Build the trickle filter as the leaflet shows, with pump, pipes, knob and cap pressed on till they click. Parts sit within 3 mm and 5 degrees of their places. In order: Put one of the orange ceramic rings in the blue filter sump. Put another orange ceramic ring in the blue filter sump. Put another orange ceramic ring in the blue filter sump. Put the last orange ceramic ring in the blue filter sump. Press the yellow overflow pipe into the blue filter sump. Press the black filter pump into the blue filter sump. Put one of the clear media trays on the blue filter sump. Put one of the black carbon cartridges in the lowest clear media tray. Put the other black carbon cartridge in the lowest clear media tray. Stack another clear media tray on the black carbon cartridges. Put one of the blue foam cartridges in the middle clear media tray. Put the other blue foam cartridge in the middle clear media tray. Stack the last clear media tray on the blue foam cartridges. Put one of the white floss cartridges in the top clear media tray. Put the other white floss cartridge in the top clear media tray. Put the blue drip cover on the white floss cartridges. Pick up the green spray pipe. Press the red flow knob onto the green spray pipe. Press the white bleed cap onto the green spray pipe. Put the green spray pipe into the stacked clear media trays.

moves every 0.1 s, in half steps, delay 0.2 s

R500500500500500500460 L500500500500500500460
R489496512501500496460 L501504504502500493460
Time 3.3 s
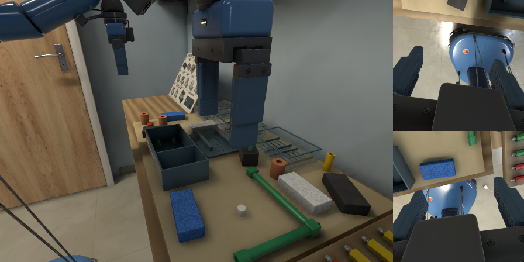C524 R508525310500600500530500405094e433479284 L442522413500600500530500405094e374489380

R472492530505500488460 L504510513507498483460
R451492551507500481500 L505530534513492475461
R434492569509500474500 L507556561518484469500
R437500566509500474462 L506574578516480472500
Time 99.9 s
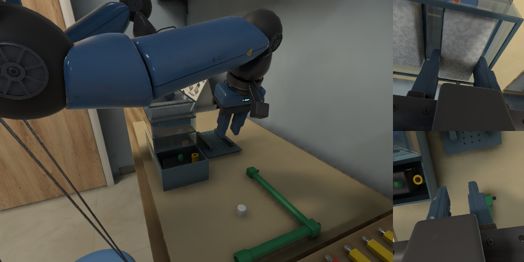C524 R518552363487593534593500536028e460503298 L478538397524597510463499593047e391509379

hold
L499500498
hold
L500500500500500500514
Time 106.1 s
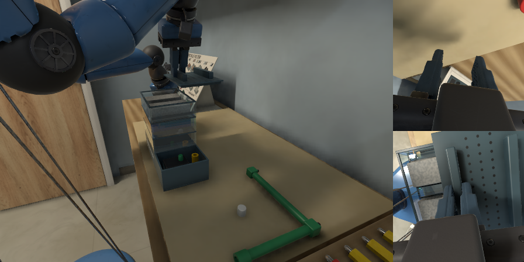C524 R481523389488593534593499536011e452502309 L474565449517590539408500540042e398509382

R489520497
hold
R500500500
hold
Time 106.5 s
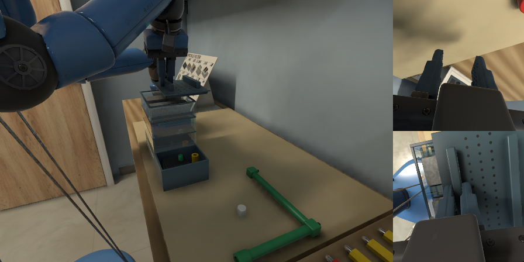C524 R479526388487593534593500536011e449504305 L475565449517590539408500540042e398509382

R497498497
R481500491
R462504485
R456504480
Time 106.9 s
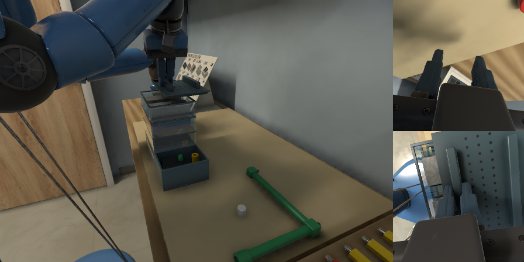C524 R476527387487593534593500536011e448505304 L475565449517591539408500540042e398509382

R460504481
R476508489
R493512498
R500514500
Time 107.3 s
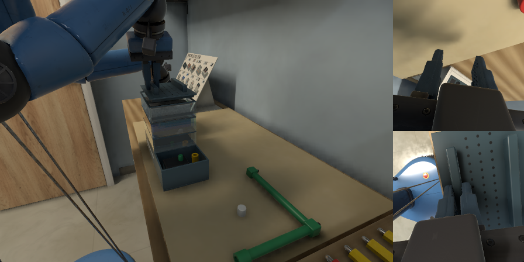C524 R469528384488593534593500536011e444506299 L474565449517590539408500540042e398509382

R500510500
R500508500
R500508500
hold
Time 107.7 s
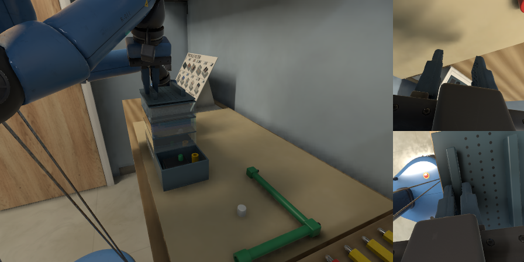C524 R469531384487593534593500536011e443507298 L475565449517591539408500540042e398509382

hold
hold
R500500500500500500515
R500500500500500500509
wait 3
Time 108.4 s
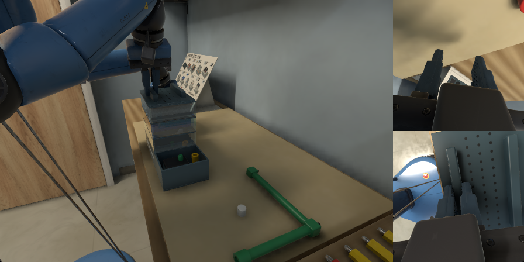C524 R469531384487593534593500536011e443507298 L474565449517590539408500540042e398509382

hold
R500496500
R500476500
R505456496499502498512
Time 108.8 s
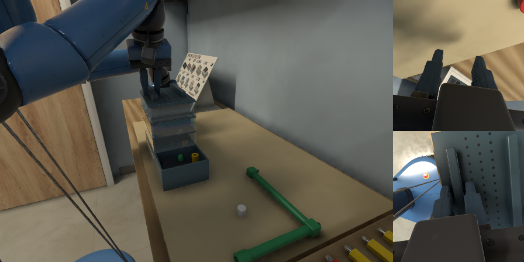C524 R469531384487593534593500536020e443507298 L474565449517590539408500540042e398509382

R528454476495514497500
R555468453491530499500
R574492437489540497500
R584514427485546498500
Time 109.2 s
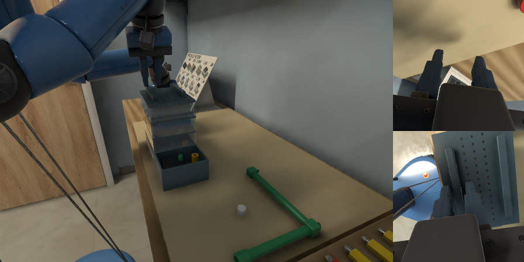C524 R474523380491594532596499528026e445506300 L474565449517590539408500540042e398509382

R587526424485548498500
R586532427485546498500
R584536427484546501500
R583540425484548503500
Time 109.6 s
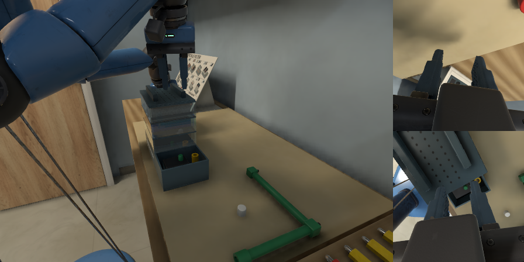C524 R492526364502597524600500494032e447507295 L475565449517590539409500540042e398509382

R582542428486546502500
R580544429487546504500
R580544427485546507500
R580546429487546506500
